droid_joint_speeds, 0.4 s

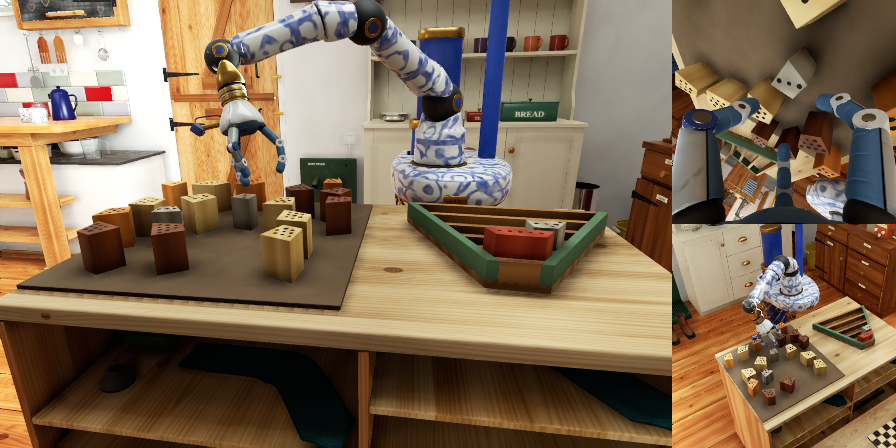R joints 38 52 -29 63 47 82 116, 489 -391 121, 28 32 -90, -96 16 -24, 75, tips 0 -40 146, 42 24 147, -42 24 147. Torso joints 480. Base. Camera 1318 -76 285, -94 -17 -30, -17 98 -2

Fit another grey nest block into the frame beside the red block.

[0.07, 0.14, -0.01, -0.13, 0.07, 0.06, 0.30, 0.47, 0.000, 0.000, 0.000, 0.000, 0.000, 0.000, 0.000, 0.000, 0.000, 0.000, 0.000, 0.000, 0.000]
